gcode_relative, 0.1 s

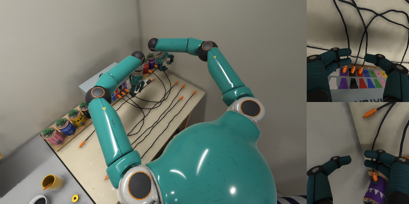R 654 -296 106, 0 -48 -88, -4 87 -48, 26, tips 0 -22 129, 12 20 131, -12 21 130. L 555 10 104, -6 19 -98, -55 81 19, 25, tips 0 22 129, 12 -21 130, -12 -21 130. Base. Camera 15 212 786, 51 -30 -81, -53 -85 -2

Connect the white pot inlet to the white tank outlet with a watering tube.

T1 G91 G1 X-0.4 Y3.4 Z-1.1 A0.8 B-0.4 C-2.5 S25.8
T2 G91 G1 X-2.8 Y12.5 Z-0.3 A-0.2 B-0.3 C3.2 S25.4
